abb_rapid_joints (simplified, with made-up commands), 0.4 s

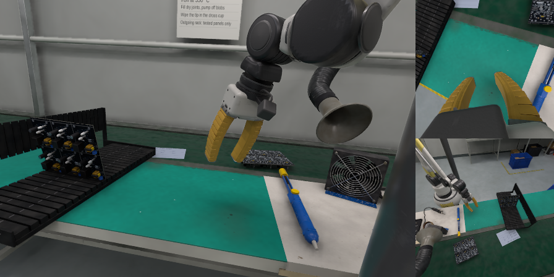R joints -43 11 147 3 69 11, 353 314 109, 23 28 -93, 53 -84 -12, 49. Torso joints 27. Camera -120 290 282, 96 13 -26, 15 -99 6
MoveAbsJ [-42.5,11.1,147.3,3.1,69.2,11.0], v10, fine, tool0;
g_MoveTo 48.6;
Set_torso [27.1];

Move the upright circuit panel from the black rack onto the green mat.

MoveAbsJ [-48.8,11.9,146.7,5.9,59.5,0.6], v200, fine, tool0;
g_MoveTo 42.8;
